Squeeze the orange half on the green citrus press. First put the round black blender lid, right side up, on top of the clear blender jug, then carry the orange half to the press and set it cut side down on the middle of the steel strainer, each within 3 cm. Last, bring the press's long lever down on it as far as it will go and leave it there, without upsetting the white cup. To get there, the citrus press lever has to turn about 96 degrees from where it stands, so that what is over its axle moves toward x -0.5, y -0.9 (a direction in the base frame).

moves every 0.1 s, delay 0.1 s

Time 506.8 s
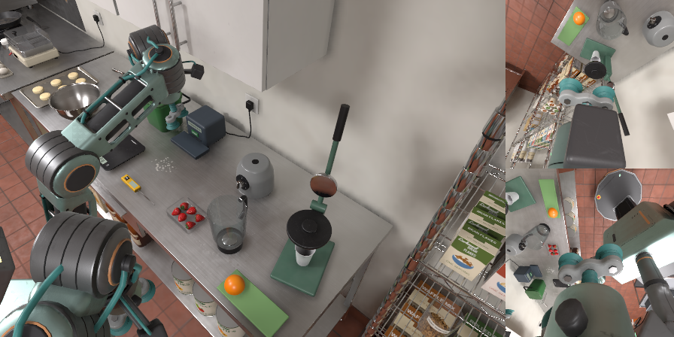C545 R460620302496598517451513414040e422613234 L455635424515599497532498595040e417613363

hold
L505504498501503502500
L512510496501506504500
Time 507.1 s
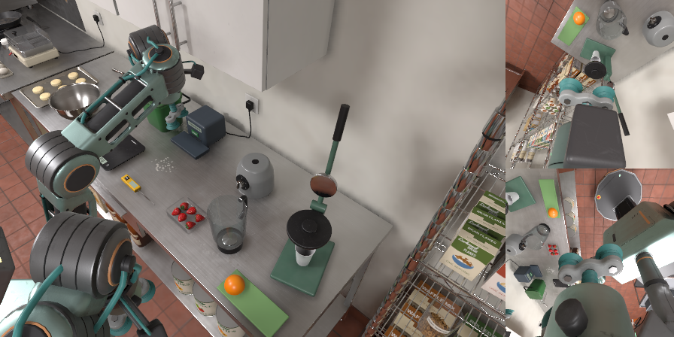C545 R460620302496598517451513414040e422613234 L455636424515599497532498595040e417613363

L520516493502510507500
L526521492503513509500
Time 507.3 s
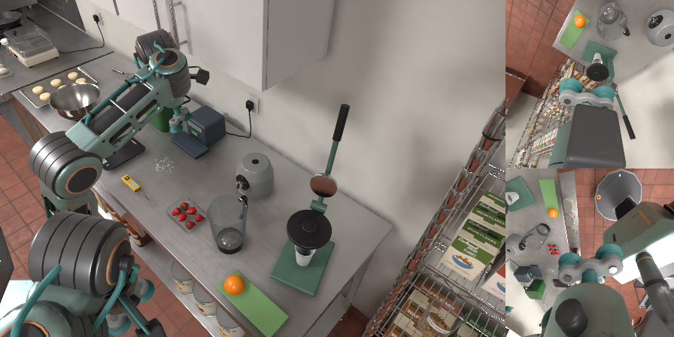C545 R460620302496598517451513414040e422613234 L458638423511599497537498593040e419613363

R501500499 L529524491504515510500
L528525491504515510500
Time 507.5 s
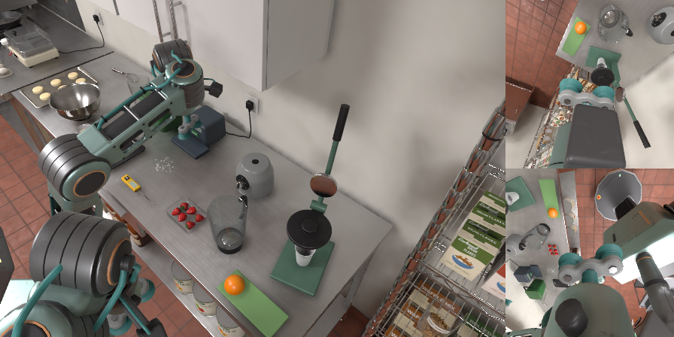C545 R460620302496598517451513414040e422613234 L464643421504600499547499588040e422614363

L527525492504516509500
L525526493504516509500e512505505
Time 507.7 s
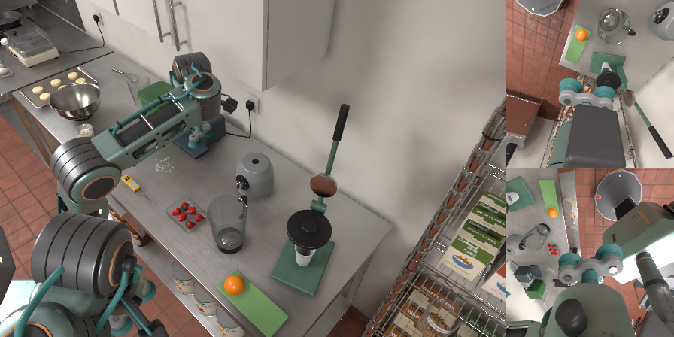C545 R461620302496598517451513414040e422613234 L470648419496600502556501583040e427616362

L525527495504516508500e508503508
L525527495503516507500e505502511
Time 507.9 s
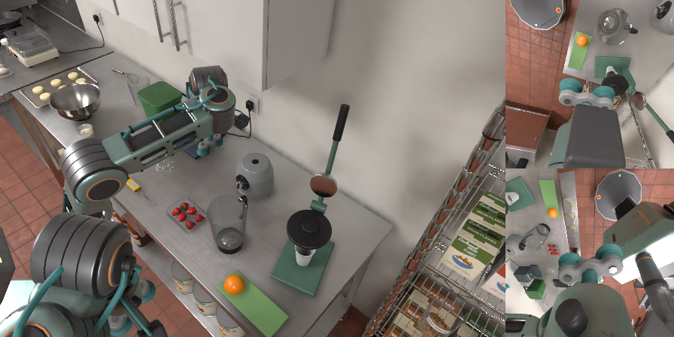C545 R460620302496598517451513414040e422613234 L475654418490599506566502575040e430617363

L526528495503517506500e504502512
L526529496504517506500e506503513
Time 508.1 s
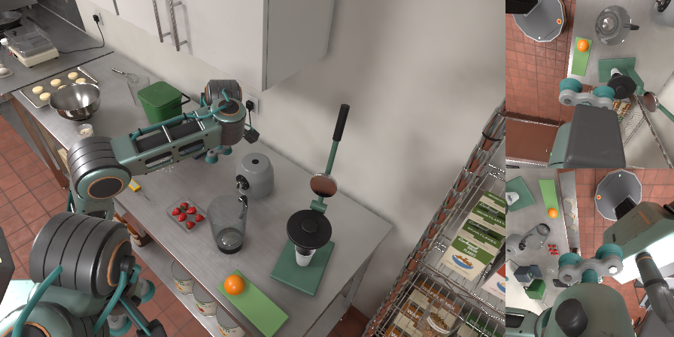C545 R460620302496598517451513414040e422614234 L480660417485599509574505567040e431617365

L526530496504518505500e508504515
L526530496503518504500e508505516
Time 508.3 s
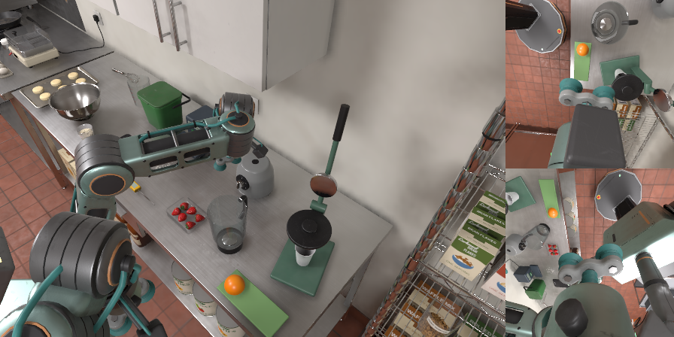C545 R460620302496598517451513414040e422613234 L486666416482597514582507557040e433618367

L526531497502518503500e508507516
L526532497502518502500
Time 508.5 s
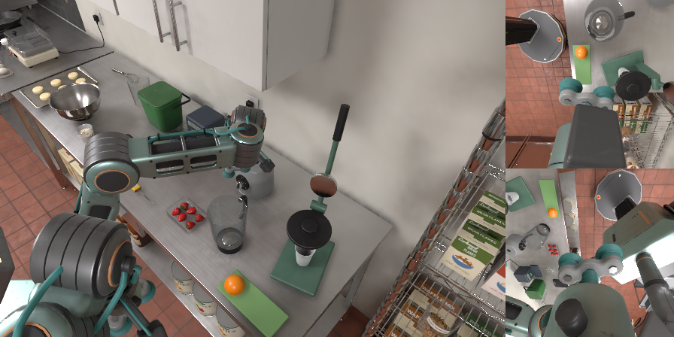C545 R460620302496598517451513414040e422613234 L491673415481597518588508546040e435619370

L527533497502518500500
L528533496502519499500
